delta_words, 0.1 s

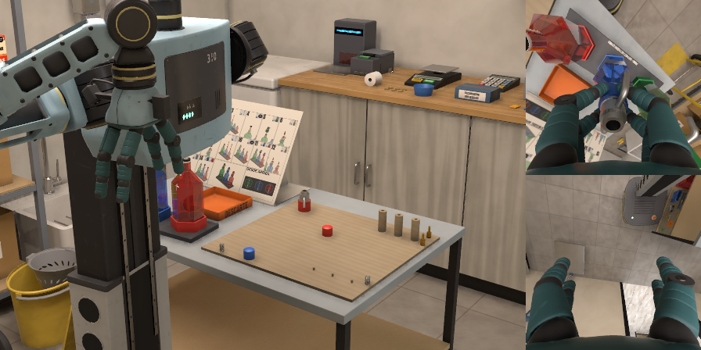R -178 354 1007, 0 100 0, 48 0 88, 112, tips 19 -66 131, 19 66 131, -19 66 131, -19 -66 131. L -324 619 1992, 0 100 0, -100 0 -2, 7, tips 20 10 129, 19 -13 130, -19 -14 130, -19 15 130. Base. Camera 839, 0 33 94, 100 1 0

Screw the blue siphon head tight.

R right 0i500500500m500500500r500500500 L right 1 near 1 cw 31 close 7t498474484i500542467m500540469r500458468 B500500500
